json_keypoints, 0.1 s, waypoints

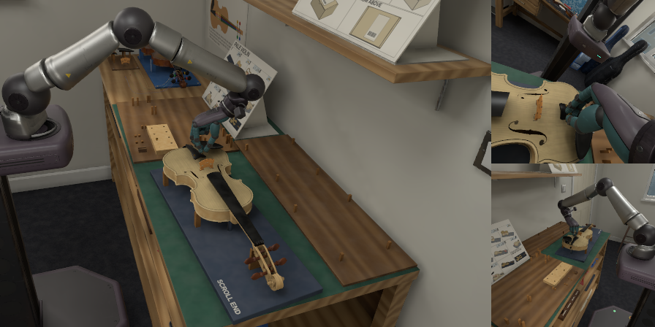R 515 -127 142, -8 3 -100, -92 38 9, 0, tips 15 37 124, 23 52 125, 6 52 124, -10 41 60, -22 40 55. Base. Camera 150 -1195 775, 37 77 -52, 92 -39 8
{"arm": {"points": [524.8, -130.6, 261.4, 524.1, -130.9, 141.0, 505.7, -123.4, 142.8], "thumb": [14.8, 37.1, 124.2], "index": [23.2, 52.1, 125.4], "middle": [6.0, 51.9, 124.5], "ring": [-10.3, 41.0, 60.4], "little": [-21.7, 39.9, 54.8]}, "base": [0.0, 0.0, 0.000]}

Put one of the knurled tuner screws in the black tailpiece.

{"arm": {"points": [518.6, -127.2, 259.3, 523.6, -129.5, 139.0, 505.1, -121.9, 139.8], "thumb": [15.0, 40.3, 123.3], "index": [22.8, 50.9, 124.7], "middle": [6.0, 50.6, 124.3], "ring": [-10.5, 41.1, 60.1], "little": [-21.3, 40.0, 55.1]}, "base": [0.0, 0.7, 0.000]}
